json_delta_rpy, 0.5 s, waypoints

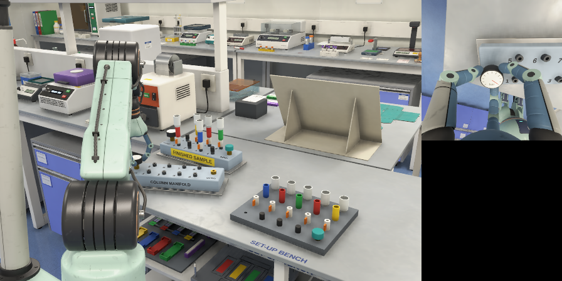R 447 437 85, 0 1 -100, -13 -99 -1, 36, tips 0 -26 146, 25 8 146, -19 17 146. Base. Camera -403 -520 635, 74 56 -37, 59 -81 -4

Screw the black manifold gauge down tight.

{"arm": {"position": {"x": 0.8, "y": -0.5, "z": 0.9}, "rotation": {"roll": -0.1, "pitch": 0.0, "yaw": -0.4}, "grip": 0.36, "thumb": {"thumb_x": 0.0, "thumb_y": -7.5, "thumb_z": -0.3}, "index": {"index_x": 5.1, "index_y": 6.4, "index_z": 0.2}, "middle": {"middle_x": -9.4, "middle_y": 0.9, "middle_z": 0.7}}, "base": {"forward": -0.4, "left": 0.1, "turn_left": 0.0}}
